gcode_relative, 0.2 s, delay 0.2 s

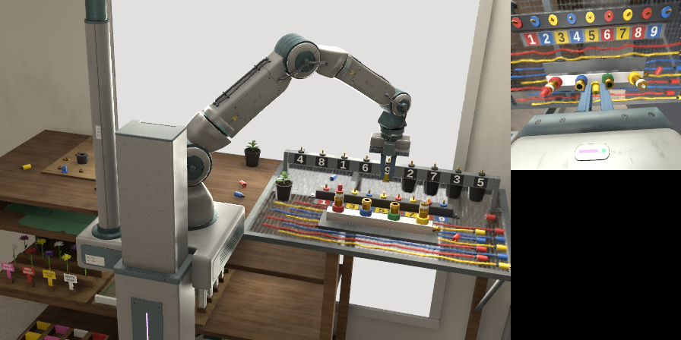R 425 -483 167, -1 0 -100, 3 -100 0, 13. Base. Camera -1418 -563 962, 89 23 -40, 26 -96 3

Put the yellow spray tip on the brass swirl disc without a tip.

G91 G1 X-9.6 Y-43.0 Z-4.4 A0.0 B0.0 C0.0 S9.0
